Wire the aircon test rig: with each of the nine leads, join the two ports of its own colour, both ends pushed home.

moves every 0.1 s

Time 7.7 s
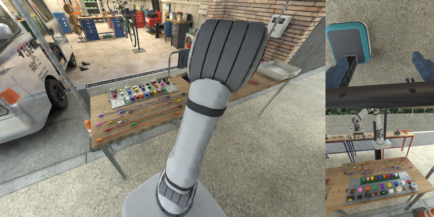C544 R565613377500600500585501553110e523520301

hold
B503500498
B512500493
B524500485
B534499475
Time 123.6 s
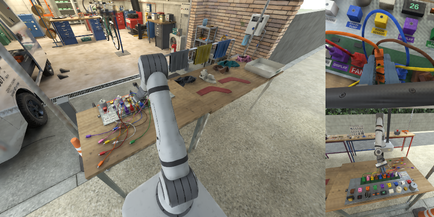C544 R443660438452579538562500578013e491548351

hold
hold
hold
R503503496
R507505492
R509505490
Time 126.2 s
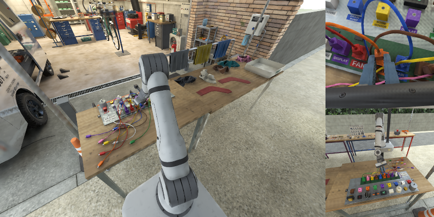C544 R445662435452579538562500578013e492548351

R500503500
R500504500
R500506500
R500509500
R500513500
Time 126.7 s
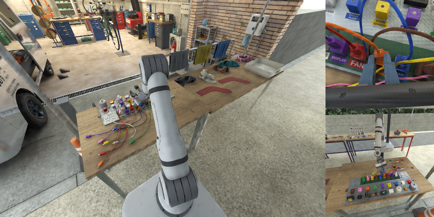C544 R445664435451578539562500579013e491549352

R500517500
R500520500
R500519500
hold
hold
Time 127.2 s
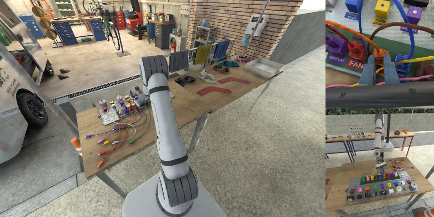C543 R445666436449577540562500579013e491551354

R500516499
R500511499
R500506499
R500502499
R500499499
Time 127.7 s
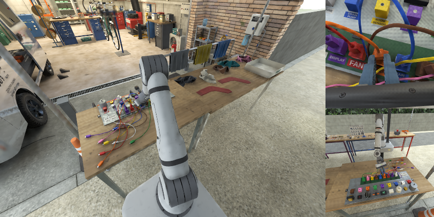C544 R445665435451578539562500578013e491550352

hold
R500498499
hold
hold
R500499499500500500512
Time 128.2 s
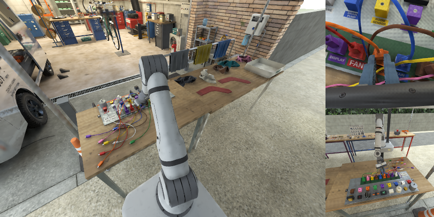C544 R445665435452579538562500578013e491550352

hold
hold
hold
R501498500
R505491497
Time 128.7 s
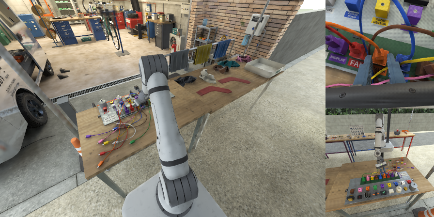C544 R445665435452579538562500578025e491549352

R510482492
R514471489
R516464487499501500500
R515461488494504499500
R512462489489507498500
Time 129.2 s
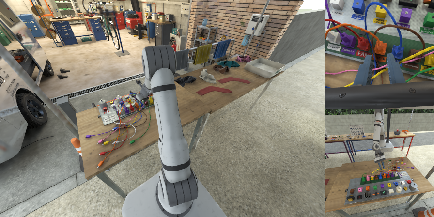C544 R452649429454581536565503576025e496539342

R508463487485509497500
R504464482484511497500
R498470472483512496500
R492479463483512496500
R487489458483511496500
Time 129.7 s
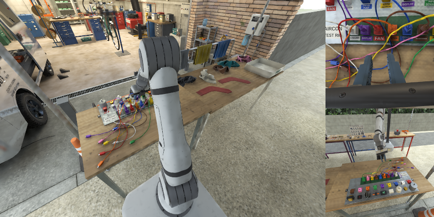C544 R452634416465592519579518559025e497531330

R485495456483511497500
R484498455482511497500
R483501455482511497500
R482502456483511496500
R482503456483511496500
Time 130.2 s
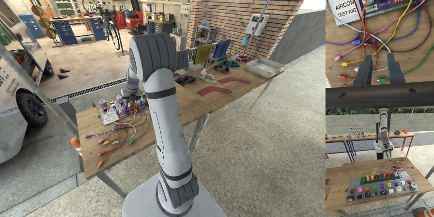C544 R444634395471596499589527538025e493528323

R482503455483511497500
R482503455482511497500
R482503456483511497500
R481503457483511497500
R482504456483511497500
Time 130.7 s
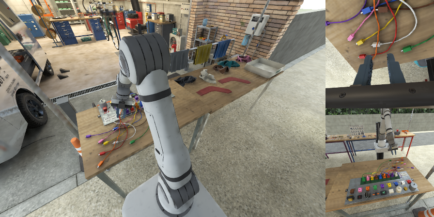C544 R434635371475593474595528509025e489528320

R482504456483511497500
R482507457483511497500
R482509457482511496500
R482513459482511496500
R482517460483511497500
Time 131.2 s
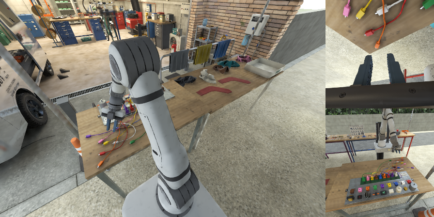C544 R424640349473583452596521482025e483529320

R483521463483511497500
R485525466483511497500
R486529470483511497500
R488532474484511497500
R491532479485510497500
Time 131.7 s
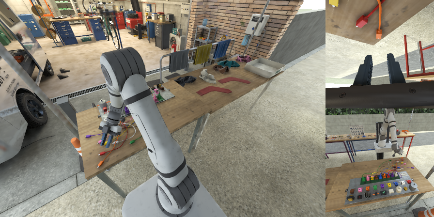C544 R416654333466568435591507460025e473537328

R493530485487509497500
R496525490491506498500
R497520494495503499500
R499512497
hold
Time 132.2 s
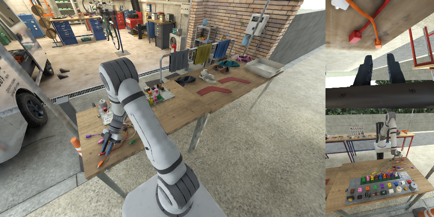C544 R415665329463561430588499453025e466547336

hold
hold
R496504494
R493508488500501500500
R490512482
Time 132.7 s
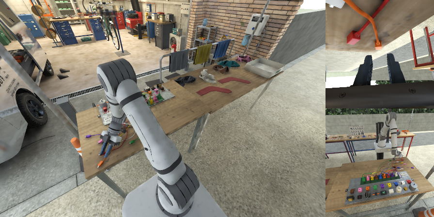C544 R413667326462561431588499452025e464547335

R490514482501502501500
R491514484
R493513487
R495510491
R497508495
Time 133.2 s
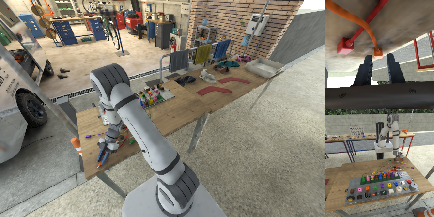C544 R409673320461562432587501451025e458551334

R498504498
hold
hold
R501499500500500500476
hold
hold
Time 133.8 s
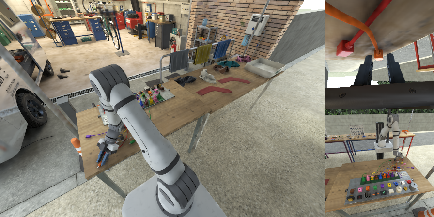C544 R409674319461562432587501451019e457551334

hold
hold
hold
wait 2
R500491500
R500480500501500499500
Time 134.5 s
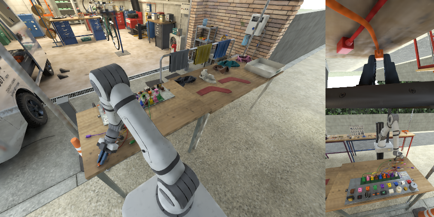C544 R409672319461562432587501451013e458551334

R500468501504499499500
R501461503507498498500
R504454509510497498500
R506450514512497497500
R509450522513497497500
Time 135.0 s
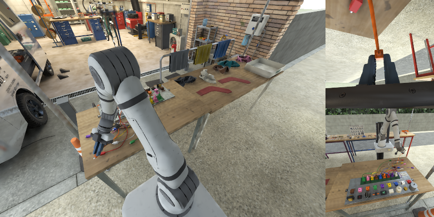C544 R410650324466573441589504455013e470535320

R511454530513496497500
R514461539512496497500
R517469546512496497500
R519477550513496497500
R520484553513496497500
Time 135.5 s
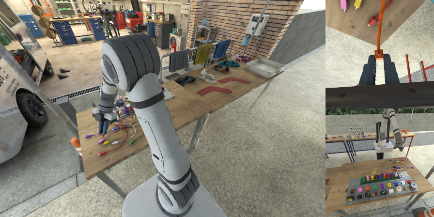C544 R419633345474586457592509462013e483527313

R521491555513496497500
R521496557513497497500
R521498557513497496500
R521498557513496496500
R521498557514496497500
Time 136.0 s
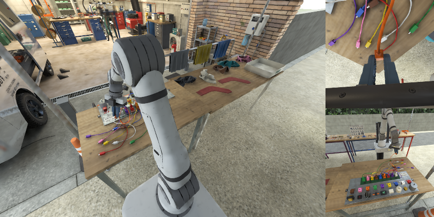C544 R430630374482595476595511470013e486528319

R522498557514496497500
R522498557513496497500
R521498558513496497500
R521499558513496497500
R521498557514497497500
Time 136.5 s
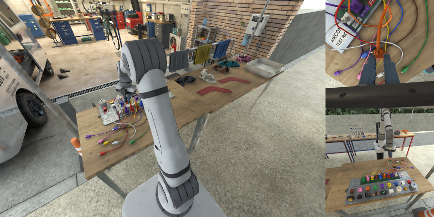C544 R442629403488599497597511479013e487532328

R521498557514497497500
R521497558514496497500
R521498558513496496500
R521497558513496496500
R520498558514496497500
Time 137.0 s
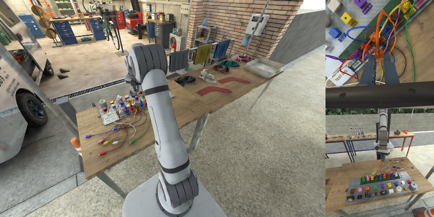C544 R453627432494598519599509487013e489538338

R520499558514496497500
R520503557514496497500
R519507557513496497500
R518515556513496497500
R517522554514496497500
